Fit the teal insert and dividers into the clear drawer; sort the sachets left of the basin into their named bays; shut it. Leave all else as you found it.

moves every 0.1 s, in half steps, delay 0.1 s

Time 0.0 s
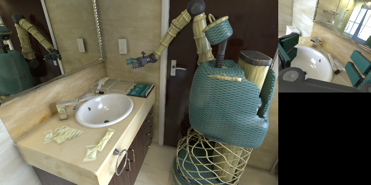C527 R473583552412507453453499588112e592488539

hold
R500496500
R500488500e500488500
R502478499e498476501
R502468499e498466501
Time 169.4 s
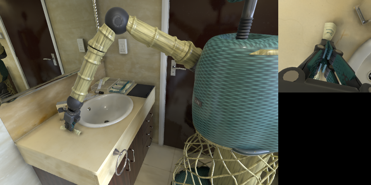C527 R380651438456588516535500594001e473501442

R497502500
R497492500
R497468500
R500442500
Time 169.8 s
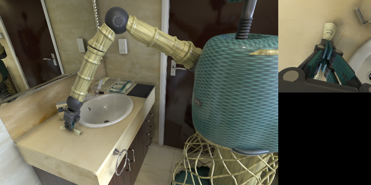C527 R380650438456588516535500594001e474501442

R503434500
R501442502
R498468501
hold
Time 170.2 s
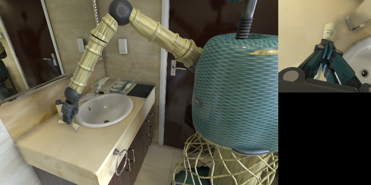C527 R380637438456588516535500594001e477492448

hold
hold
hold
hold
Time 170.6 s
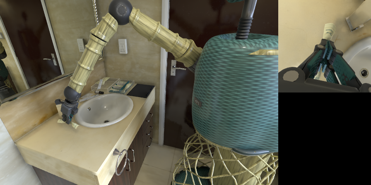C527 R380637438456588516535500594001e478492449

hold
hold
hold
hold
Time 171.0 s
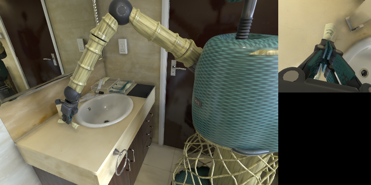C527 R380637438456588516535500594001e478492449

hold
hold
hold
hold
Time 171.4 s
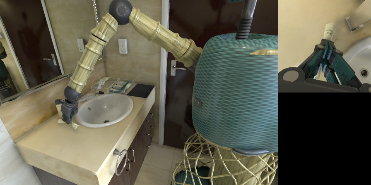C527 R380637438456588516535500594001e478492449

hold
hold
hold
hold
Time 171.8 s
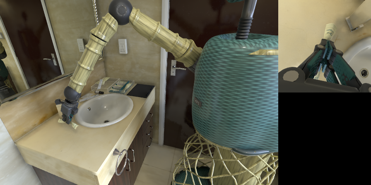C527 R380637438456588516535500594001e478492449

hold
hold
hold
hold
hold
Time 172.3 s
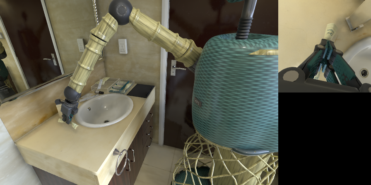C527 R380637438456588516535500594001e478492449

hold
hold
hold
hold
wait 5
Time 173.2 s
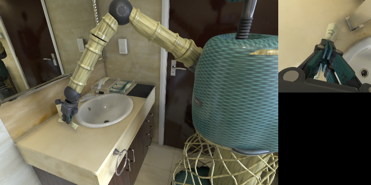C527 R380637438456588516535500594001e478492449

hold
hold
hold
hold
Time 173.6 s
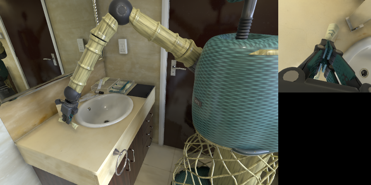C527 R380637438456588516535500594001e478492449

hold
hold
hold
hold
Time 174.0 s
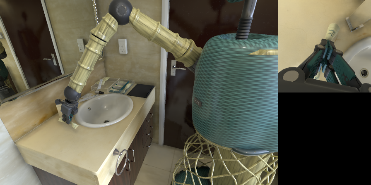C527 R380637438456588516535500594001e478492449

hold
hold
hold
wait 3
R503474500
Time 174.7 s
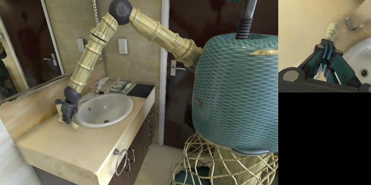C527 R380637438456588516535500594001e478492449

R507448507500502500500
R531436527499508498500
R561446547498514497500
R584466558497516492500
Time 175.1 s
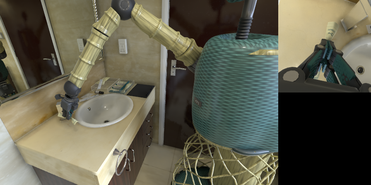C527 R383628441457589517537501593001e482484453

R600486561496516491500e541448537
R607496561496518491500
R609496560497518490500
R609494562499518488500
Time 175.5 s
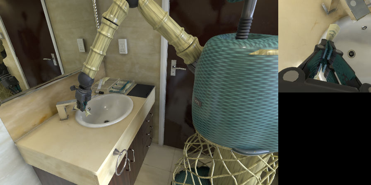C527 R400623453462591518547502588001e492472459

R605494565497518490500
R600496574497520490500
R594498580500522490500
R584496590501526492500
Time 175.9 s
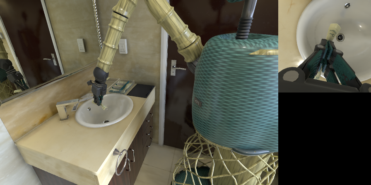C527 R426622469472594521560500580001e501463464

R575496599503528493500
R562496608504530495500
R547498614505532497500
R535498618508534497500
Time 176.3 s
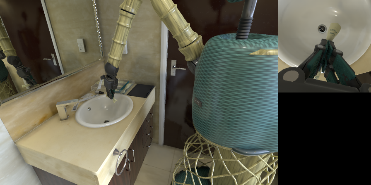C527 R442621490481594527575496566001e507458472

R527500621509536499500
R523500621507536500500
R520500624508534501500
R518500625508534501500
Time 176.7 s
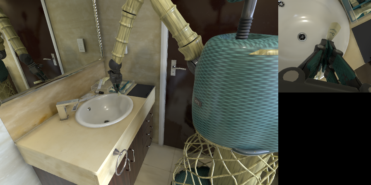C527 R449620516490593535589493545001e507459481

R518502622507534503500
R518502622508534504500
R520504624508534504500
R520504624508534504500e487526551
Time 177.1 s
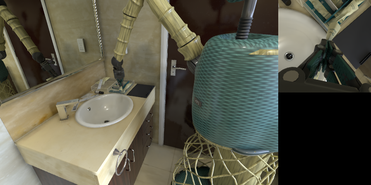C527 R453621540497592539597493523001e506463492

R518504622508534504500e489528557
R514504623508534504500
R512506624508536504500
R510510621506534505500
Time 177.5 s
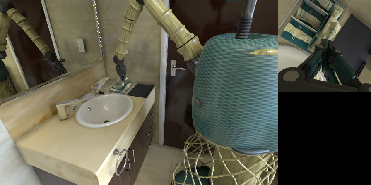C527 R457622570506590544600496494001e504468505

R509518612506532505500
R507546571505520504500
R505570531504508502500
R502570506
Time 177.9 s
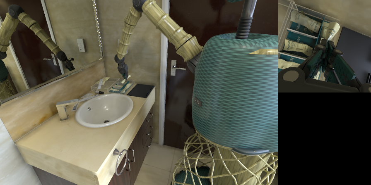C527 R459628592513589544596499473001e501478518

R500556497
R502544496
R502534499
R500520500
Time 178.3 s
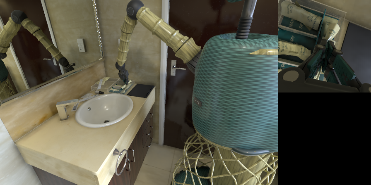C527 R459641593513588546596500472001e492488517

hold
hold
R500496497
hold
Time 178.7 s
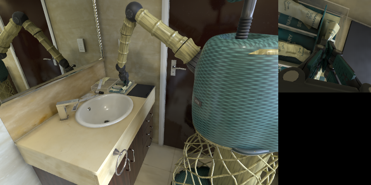C527 R459644594513588545596500472001e490490518

hold
hold
hold
hold
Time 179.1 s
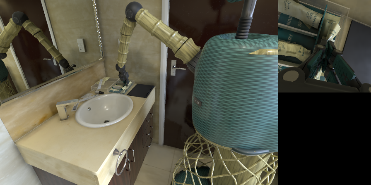C527 R459644593513588545596500472001e490490518

hold
R502500499500500500510
R502498499500500500507
hold
